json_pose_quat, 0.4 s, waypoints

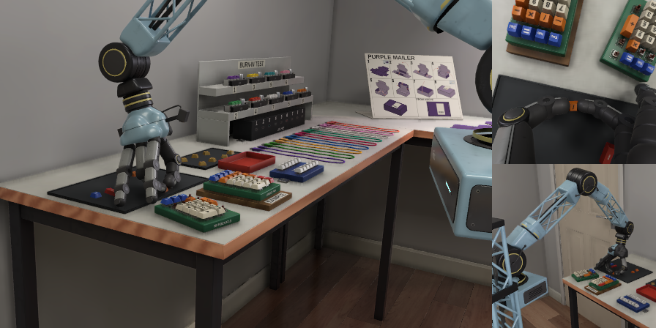R 692 -144 5, -36 7 -93, 11 99 3, 11, tips 0 -19 157, 30 111 167, 0 15 160, -30 126 156. Camera 286 900 340, 21 -95 -24, -97 -23 4
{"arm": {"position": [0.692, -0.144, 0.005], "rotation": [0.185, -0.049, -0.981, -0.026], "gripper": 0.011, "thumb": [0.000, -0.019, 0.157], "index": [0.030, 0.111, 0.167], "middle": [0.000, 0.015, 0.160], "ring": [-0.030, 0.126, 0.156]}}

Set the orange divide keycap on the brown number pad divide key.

{"arm": {"position": [0.692, -0.144, 0.010], "rotation": [0.191, -0.056, -0.980, -0.011], "gripper": 0.000, "thumb": [0.000, -0.018, 0.157], "middle": [0.000, 0.013, 0.158], "ring": [-0.030, 0.119, 0.161]}}
